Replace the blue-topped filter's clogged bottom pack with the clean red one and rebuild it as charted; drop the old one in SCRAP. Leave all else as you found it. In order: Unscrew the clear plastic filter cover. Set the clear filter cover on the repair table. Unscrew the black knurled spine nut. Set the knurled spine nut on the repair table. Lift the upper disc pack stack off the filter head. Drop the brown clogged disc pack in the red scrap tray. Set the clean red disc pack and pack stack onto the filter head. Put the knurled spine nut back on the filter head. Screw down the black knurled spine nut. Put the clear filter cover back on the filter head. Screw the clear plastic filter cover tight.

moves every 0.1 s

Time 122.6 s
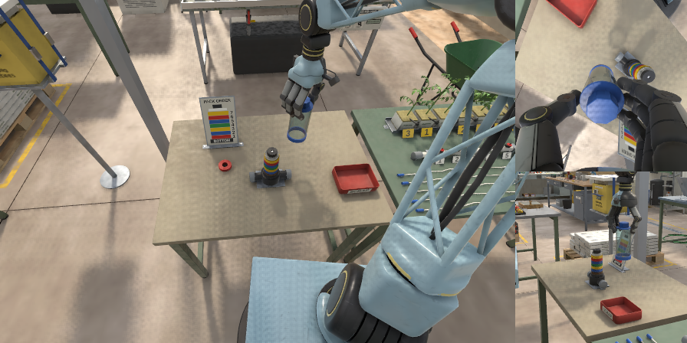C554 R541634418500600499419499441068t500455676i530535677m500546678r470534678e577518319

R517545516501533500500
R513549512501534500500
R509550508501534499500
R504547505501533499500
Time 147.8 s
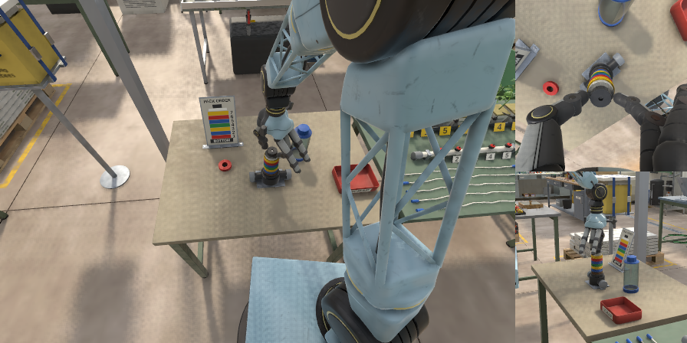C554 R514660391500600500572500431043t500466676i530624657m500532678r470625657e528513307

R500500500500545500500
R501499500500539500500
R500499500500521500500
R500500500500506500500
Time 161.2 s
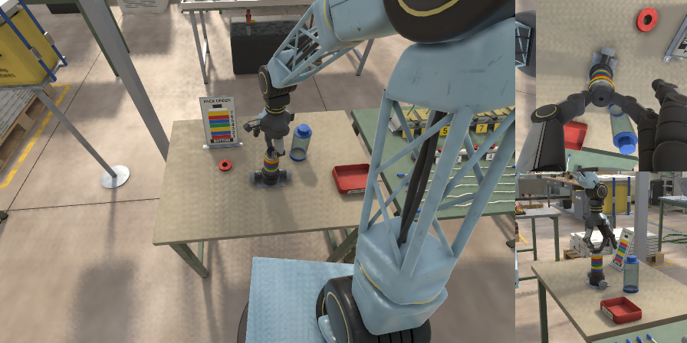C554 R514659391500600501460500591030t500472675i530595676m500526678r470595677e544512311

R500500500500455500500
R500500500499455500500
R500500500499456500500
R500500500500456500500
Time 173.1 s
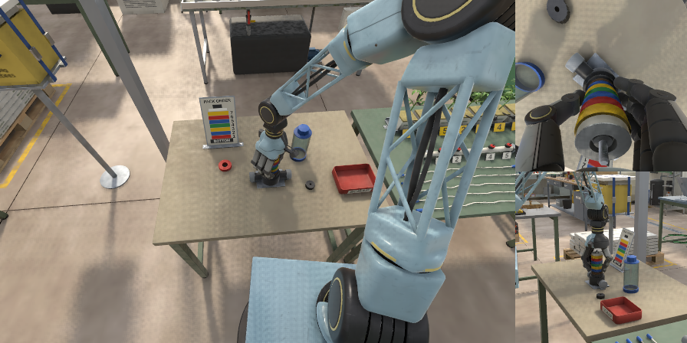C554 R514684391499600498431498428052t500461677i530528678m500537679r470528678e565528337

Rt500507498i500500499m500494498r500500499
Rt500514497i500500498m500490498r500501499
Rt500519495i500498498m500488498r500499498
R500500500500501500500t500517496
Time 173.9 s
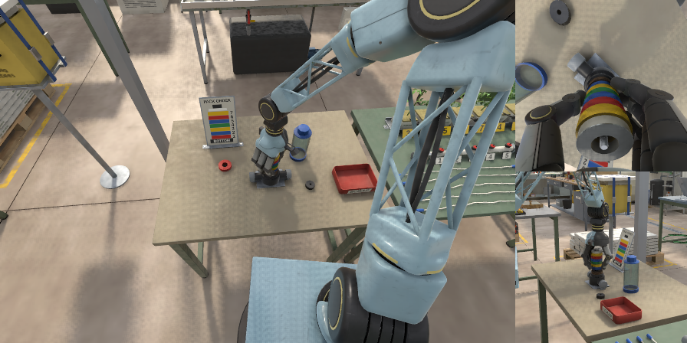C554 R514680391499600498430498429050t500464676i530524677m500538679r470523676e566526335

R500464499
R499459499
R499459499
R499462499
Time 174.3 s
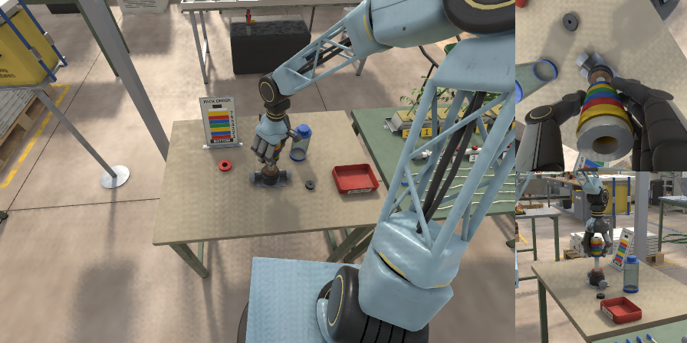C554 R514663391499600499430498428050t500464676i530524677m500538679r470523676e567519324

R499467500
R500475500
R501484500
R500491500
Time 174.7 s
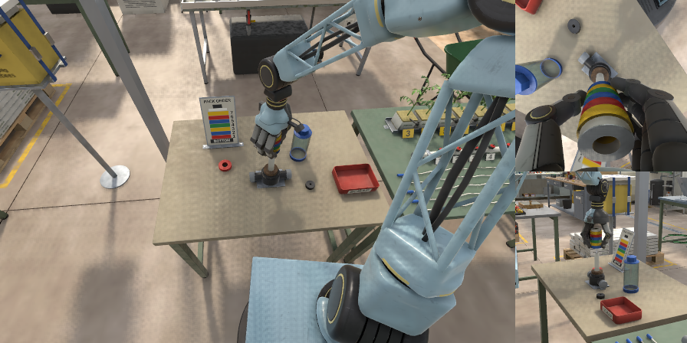C554 R513654391499600498430498428050t500464676i530524677m500538679r470524677e567515316

hold
hold
R501500501
hold
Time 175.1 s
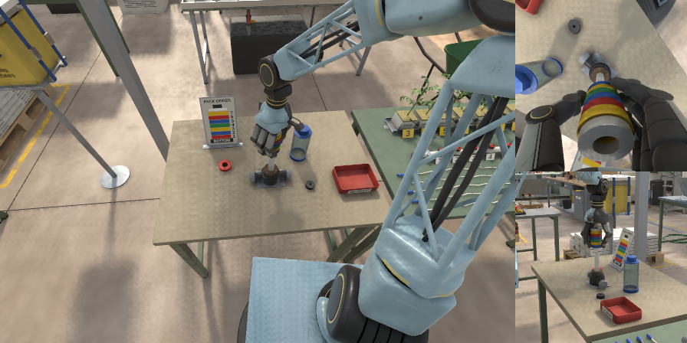C554 R514653391499600498430498428050t500464676i530524677m500538679r470524677e567515316

hold
R497495501
R492491503500501501500
R482493508
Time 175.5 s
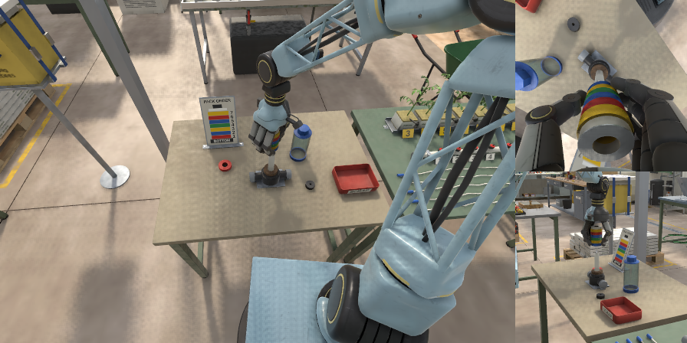C554 R511651392498600498430497429050t500464676i530524677m500538679r470524677e567515316

R473499513500502500500
R463507519
R456513521501502500500
R454517522501502500500
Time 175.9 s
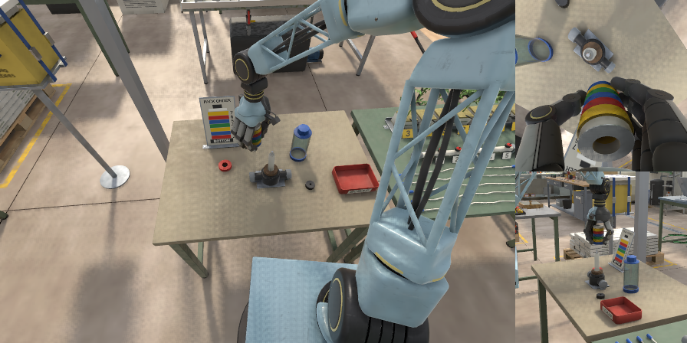C554 R494655400498600498428498431050t500464676i530524677m500538679r470524677e561521328

R455520522501502500500
R456523521500502500500
R457526520500502501500
R458528520501502501500
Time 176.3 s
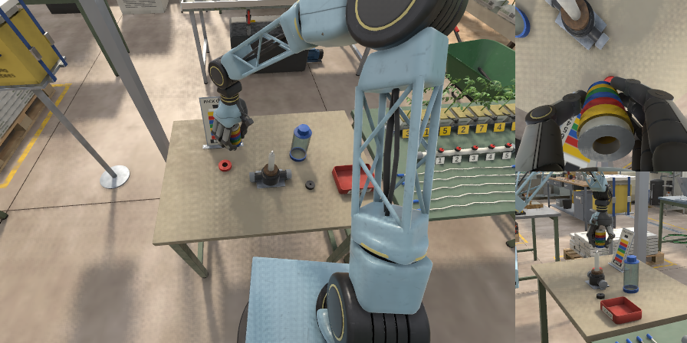C554 R475666410498600497425497434050t500465676i530524677m500538679r470524677e550533344

R461529519502502500500
R467530516501502500500
R474529512501502501500
R483525508501502501500
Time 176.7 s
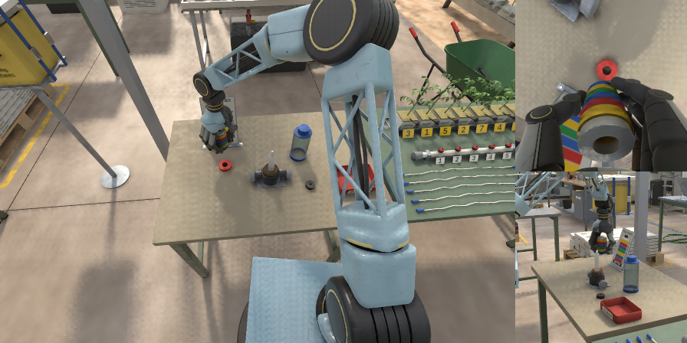C554 R462679416499600498423498436050t500465676i530524677m500538679r470524677e538545355

R489520505
R495513503
R499508501
R501504499
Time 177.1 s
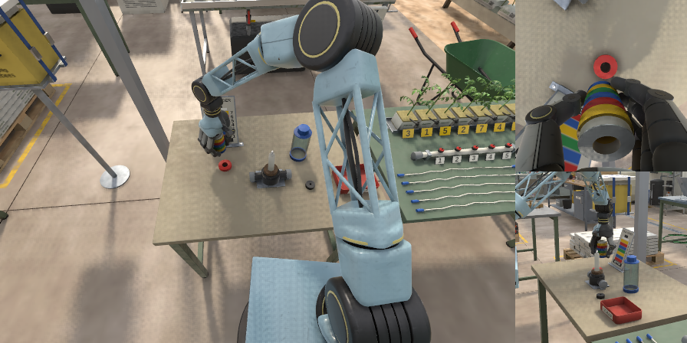C554 R459685417498600498423498436050t500465676i530524677m500538679r470524677e535550359

hold
R500500500
hold
hold
hold
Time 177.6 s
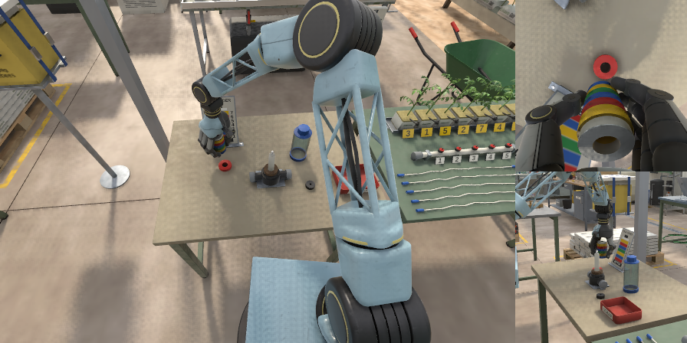C554 R459685417498600498423498436050t500465676i530524677m500538679r470524677e535550359

R503502495501501500500
R506506490
R509512484
R511518481
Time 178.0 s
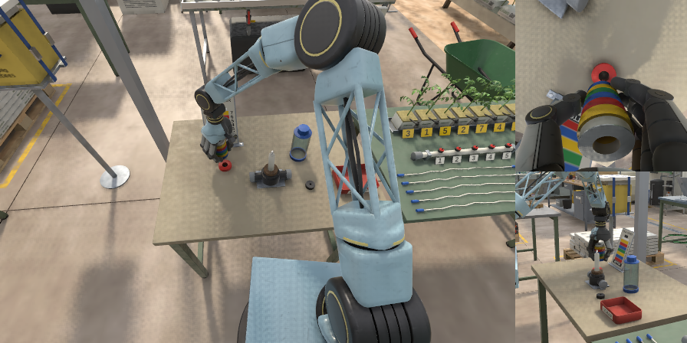C554 R462689412498600499422498437050t500465676i530524677m500538679r470524677e535548358

R509522483
R505522489
R502518495
R501513498
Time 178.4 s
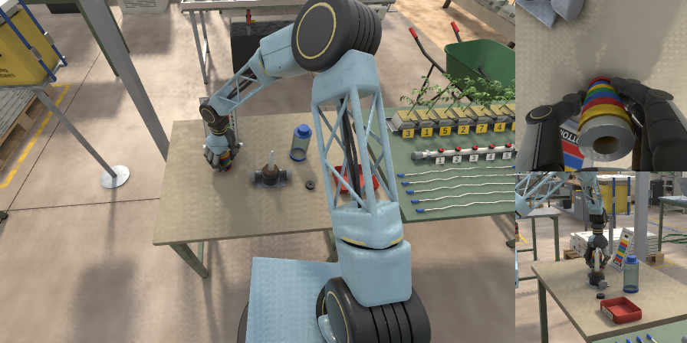C554 R464698408498600499422498437050t500465676i530524677m500538679r470524677e535550359

R501509499
R500507500
hold
hold
R500503500t500507499i500499500m500492499
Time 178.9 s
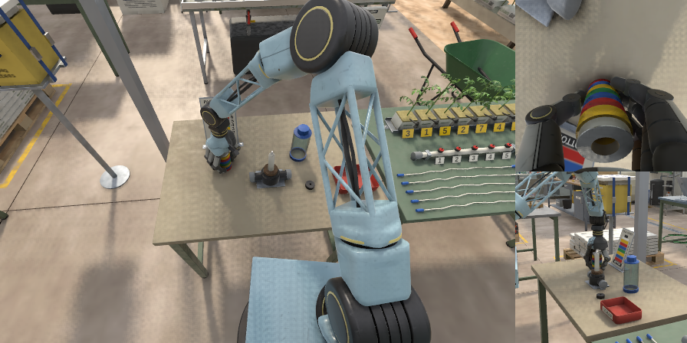C554 R464700408498600499422498437050t500464676i530524677m500538678r470524676e534551360

Rt500499500i500500501m500499500r500500501
Ri500501500m500501500r500501500
hold
Rt500499500i500501500m500501500r500502500
Ri500502500m500501500r500502500
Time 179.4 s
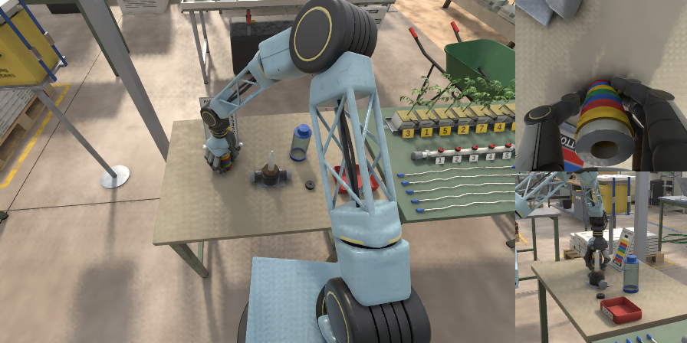C554 R464701408498600499422498437055t500462676i530525677m500540679r470525677e534552360

Rt500495500i500506500m500505500r500506500
Rt500491500i500516501m500508500r500516501
Rt500488500i500520501m500510500r500520501
R500498500t500491500
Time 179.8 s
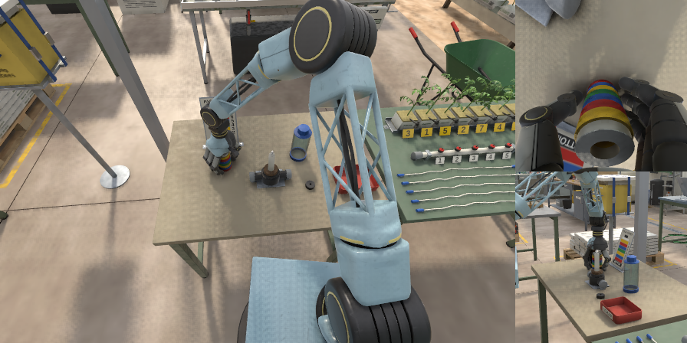C554 R464701408498600499422498437071t500454676i530542678m500548679r470541678e534552360

R500491500t500495500i500508500m500503499
R500482500t500499500m500500499
R500471499500499500500m500498500
R500463500m500498500
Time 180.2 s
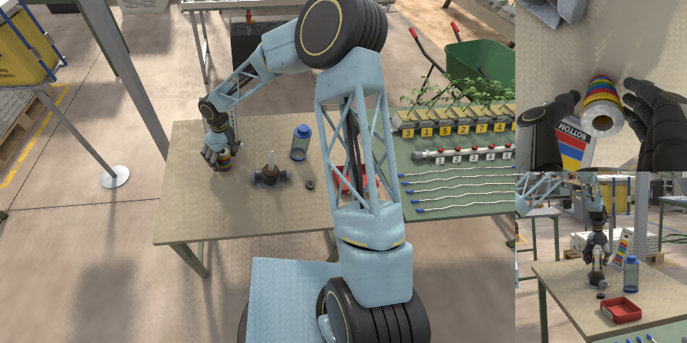C554 R464691408498600500423498436075t500451676i530546678m500549678r470546678e536548357

R501458500499499500500m500497500
R501458500499499500500
R502461500500498500500
R505465498
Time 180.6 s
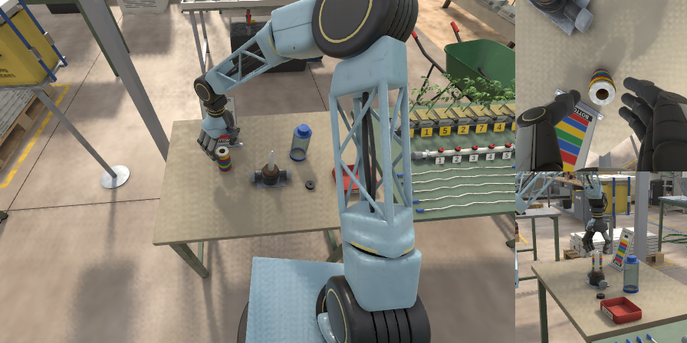C554 R465674408498600500424498435072t500451676i530546678m500547678r470546678e540539350

R517468494499499500500
R529468490499499500500
R538470488500499500500
R542472486500498500500
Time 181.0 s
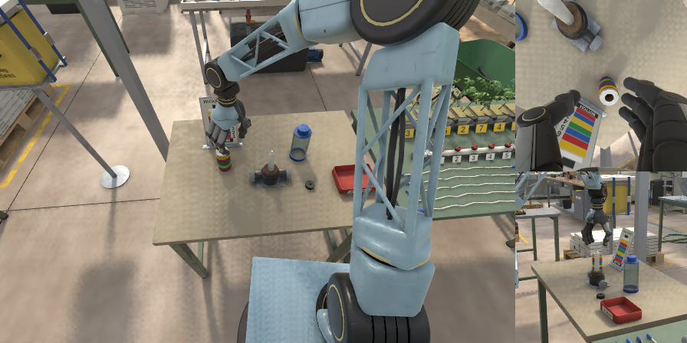C554 R478660403498600500426498433072t500451676i530546678m500547678r470546678e549529340

R544476485
R546478485499499499500
R546481484499498499500
R546484484
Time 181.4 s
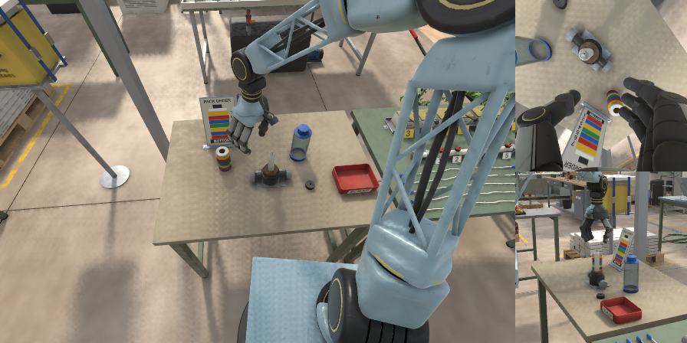C554 R498651396498600500428498431072t500451676i530546678m500547678r470546678e560519324

R544490485499499500500e520487472
R539496487499499500500
R528505491499498500500
R517513494
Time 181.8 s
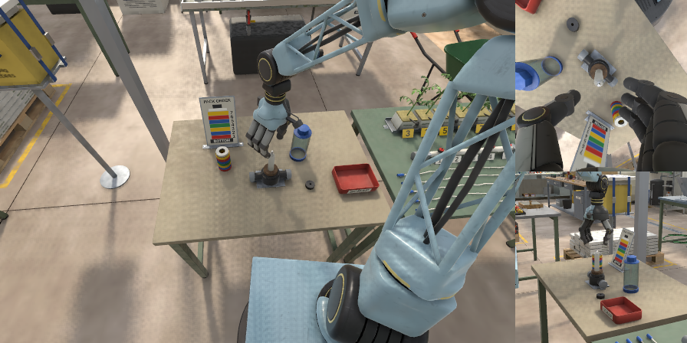C554 R512651391498600499429498430072t500451676i530546678m500547678r470546678e566514314

R508526498500499499500
R502536500500499499500
R499541500
R500542500
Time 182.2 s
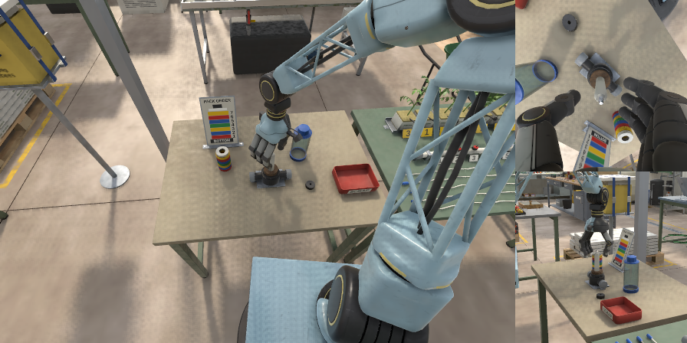C554 R514667391498600499430498429072t500451676i530546678m500547678r470546678e567519323

R500541500
R500540500
R500534499
R500527499
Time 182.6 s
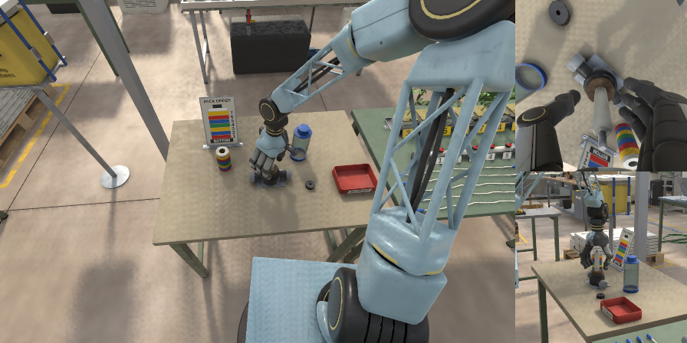C554 R514683391498600498430498429072t500451676i530546678m500547678r470546678e566526335

R500519500
R501513501
R500506500
hold
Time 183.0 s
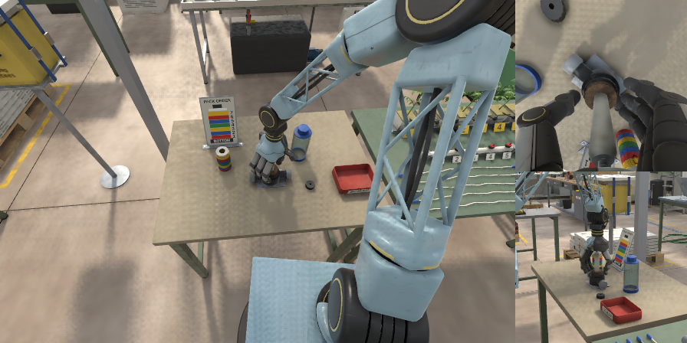C554 R514688391498600499430498429072t500451676i530546678m500547678r470546678e565529339

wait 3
Rt500504500i500497500m500497500r500497500
Rt500507500i500493500m500493500r500493500
Rt500510500i500490500m500490500r500490500
Rt500511500i500488500m500489500r500489500
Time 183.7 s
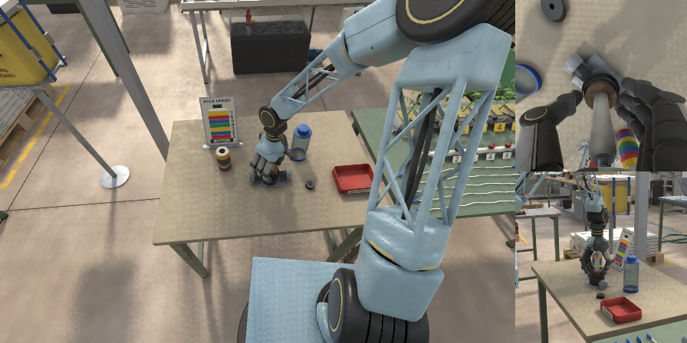C554 R514688391498600499430498429061t500457676i530541678m500541678r470541678e565529339

Rt500512500i500488500m500488500r500488500
Rt500508500i500488500m500493500r500489500
Rt500498500i500488500m500501500r500489500
Rt500502499i500501500m500498499r500501500
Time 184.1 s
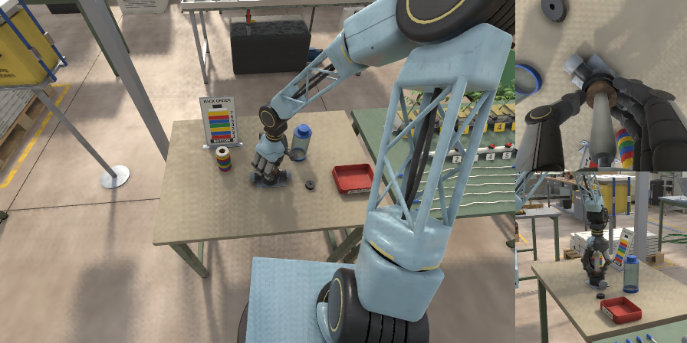C554 R514688391498600499430498429053t500462676i530527678m500538679r470527678e565529339

Rt500508498i500501499m500494499r500501500
Rt500515497i500499499m500491499r500499499
Rt500518495i500495498m500489498r500495498
Rt500517496
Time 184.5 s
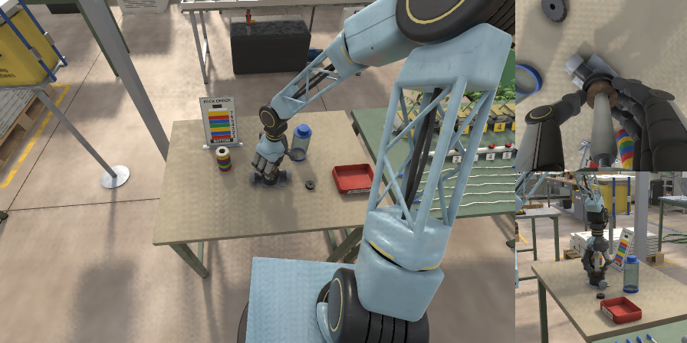C554 R514688391498600499430498429051t500464676i530526677m500538679r470526677e565529339

Ri500496499m500486497r500496499
R499500499500499500500t500516496
R499497499
R499491499r500498500
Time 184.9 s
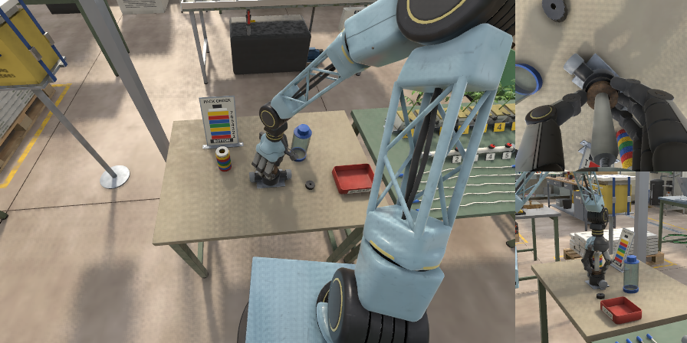C554 R514687391498600499430498428050t500464676i530524677m500538678r470525677e565529338

R499482499
R499473499
R499466499
R499463499499500500500
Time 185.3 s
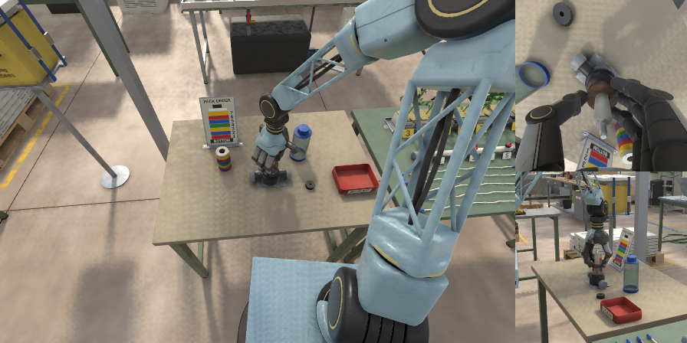C554 R514677391498600499430498428050t500464676i530524677m500538678r470525677e567524331

R499463499
R499463499
R499465499
R499470499
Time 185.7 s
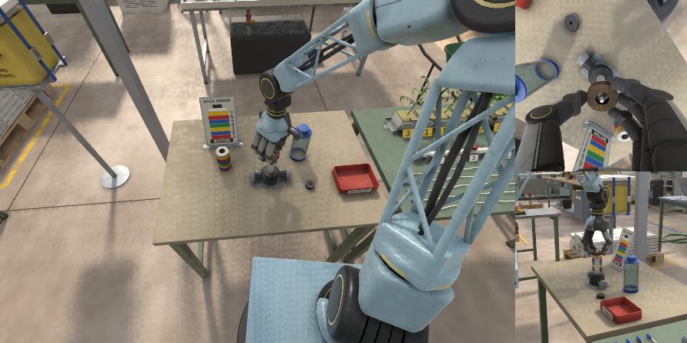C554 R514661391498600499430498428050t500465676i530524677m500539678r470525677e568518321

R500477500
R500484500
R500490500
hold
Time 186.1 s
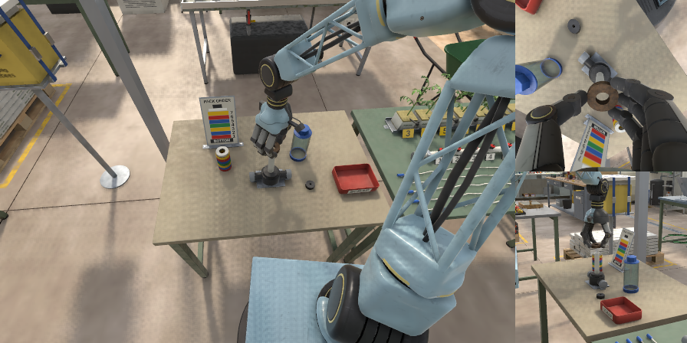C554 R514653391498600498430498428050t500465676i530524677m500539678r470525677e567515316

hold
hold
R504493501500502500500
R510488501500503500500
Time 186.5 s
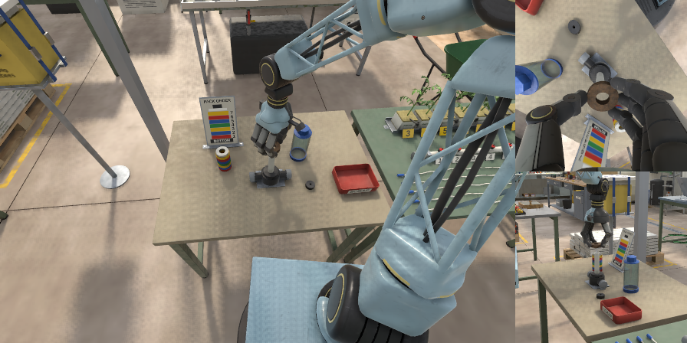C554 R514652391499600498429498429050t500465676i530524677m500539678r470525677e567514315

R524490500500505500500
R538496500500507500500
R548503501500510500500
R552509501500511499500
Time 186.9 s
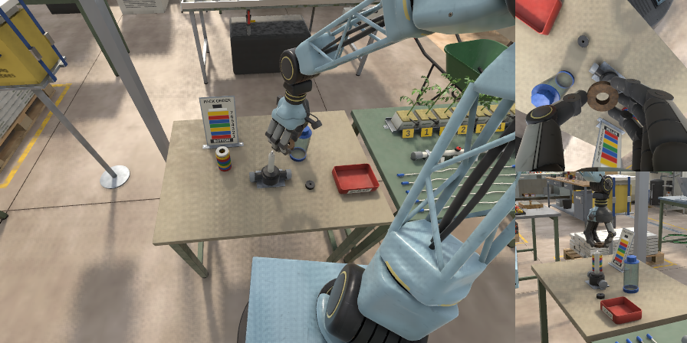C554 R529650391498600499422498437050t500465676i530524677m500539678r470525677e570512309

R553514501500511499500
R553516501500511499500
R552517500500511499500
R551518500501511499500
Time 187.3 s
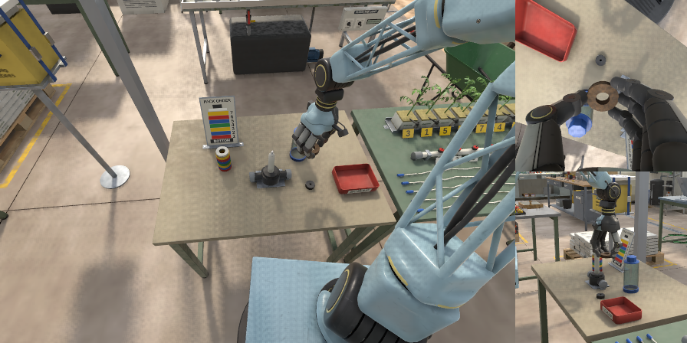C554 R552657392499600499413498451050t500465676i530524677m500539678r470525677e576513308

R552519501501511499500
R552520501500511499500
R551520501500511499500
R550520501501511499500
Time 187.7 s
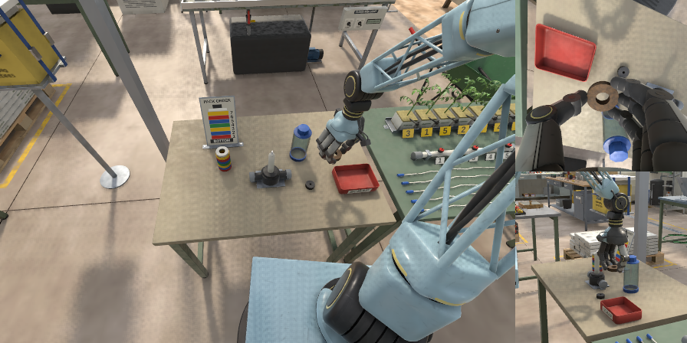C554 R575666392499600499406499467050t500465676i530524677m500539678r470525677e585516310

R550521500501511499500
R549521501500511499500
R544520501500510499500
R538517500500509499500m500485497r500497499
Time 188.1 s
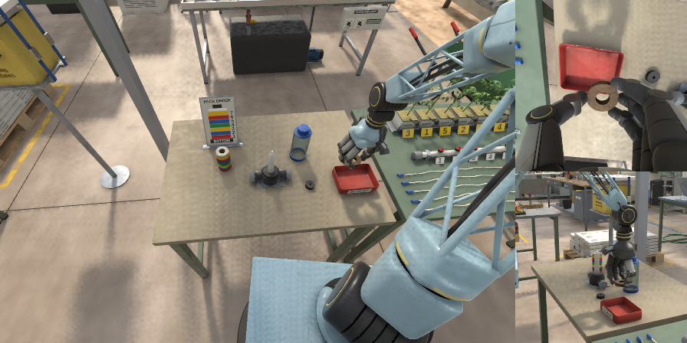C554 R596675392499600499402499482050t500465676i530524677m500539678r470525677e594521314

R527512500501506499500
R517508500501504499500
R508503500
hold
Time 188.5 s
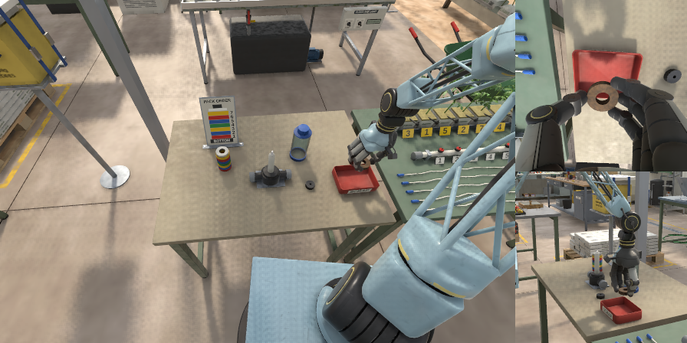C554 R605679393500600500401500489050t500465676i530524677m500539678r470525677e598523316

hold
hold
R499506498
R499514494
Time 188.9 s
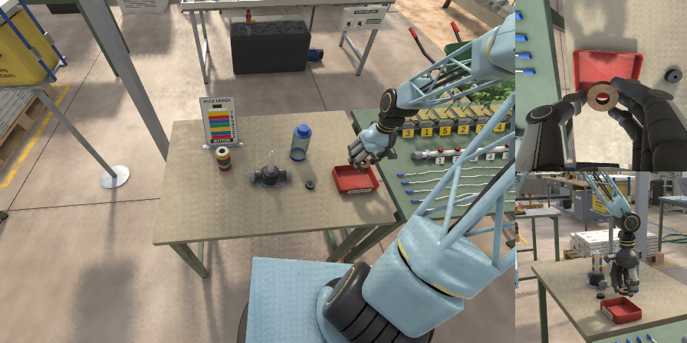C554 R605680392500600500401500489050t500465676i530524677m500539678r470525677e598524317

R499523491499501500500
R498529489
R498529492500501500500
R499525495
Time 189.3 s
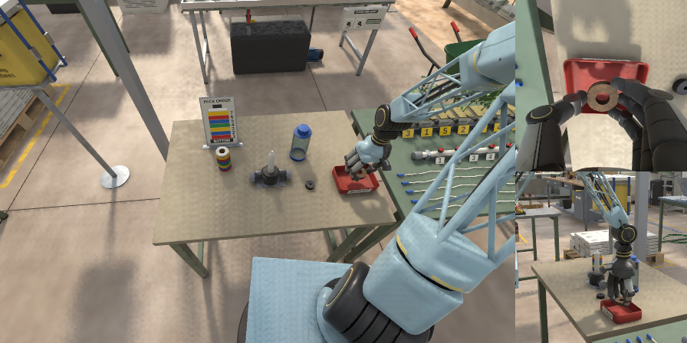C554 R604692388500600499400500491050t500465676i530524677m500539678r470525677e600528322

R500518498
R500513500
R500506500
hold
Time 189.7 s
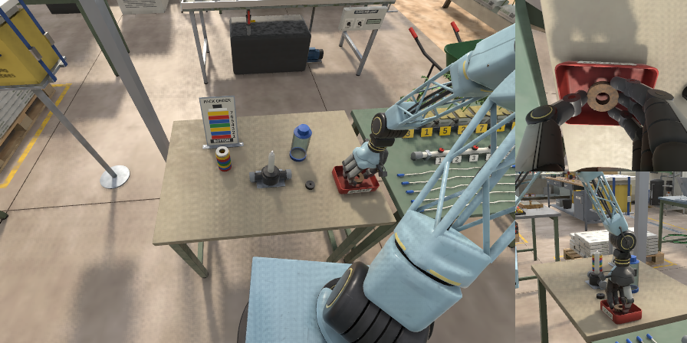C554 R604698388500600500400500491050t500465676i530524677m500539678r470525677e602531326

hold
hold
Rt500511498i500498500m500488498
Rt500504500i500499500m500496500r500499500
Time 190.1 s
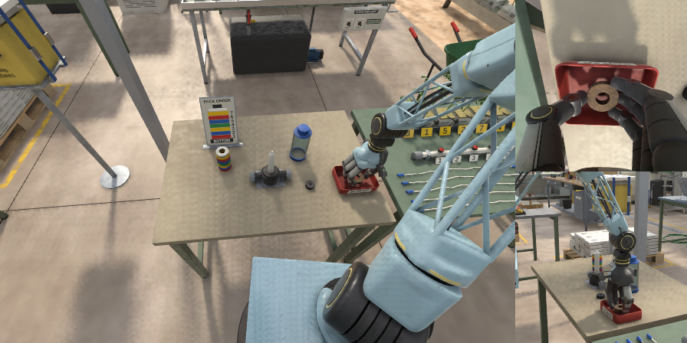C554 R604698388500600500400500491051t500465676i530524677m500539679r470525677e601531326

Rt500499500i500501500m500501500r500501500
hold
Ri500501500m500501500r500501500
Rt500499500i500501500r500501500
Rt500497500i500504500m500503500r500504500
R500499500t500493499i500511500m500506499r500511500
